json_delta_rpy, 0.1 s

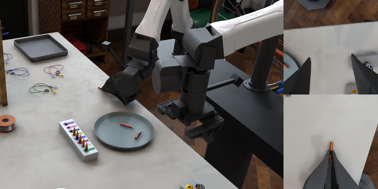R 428 -218 14, 22 -52 -82, -93 -36 -2, 5. L 382 197 113, -6 -2 -100, -7 100 -1, 75. Camera 973 768 686, -49 -70 -52, -85 52 11

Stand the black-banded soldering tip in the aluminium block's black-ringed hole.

{"right": {"position": {"x": -0.1, "y": -0.1, "z": 0.4}, "rotation": {"roll": 0.2, "pitch": -0.1, "yaw": -0.3}, "grip": 0.00}}
